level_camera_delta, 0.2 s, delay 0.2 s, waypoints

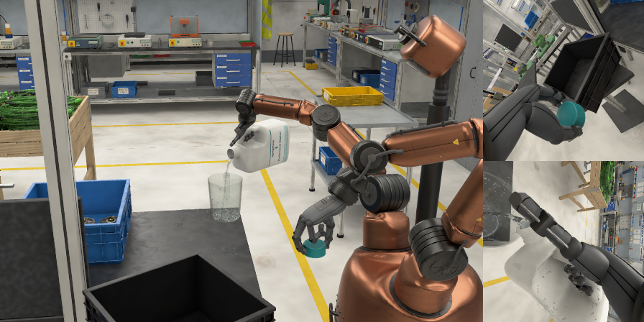R 36 625 1981, 47 87 14, -58 19 79, 15, tips 103 3 28, 17 33 59, 4 30 58, -13 28 57. L 152 541 1015, 1 100 0, 96 -1 29, 40, tips 13 -12 104, 20 -64 105, 5 -65 105, -8 -36 47. Camera 897, 0 33 94, 100 0 0

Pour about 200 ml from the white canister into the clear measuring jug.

R500491498504500498503t500500500i500502502m500503498r499500489 L501500497500500500486t503467490i498518496m500518495r500501501
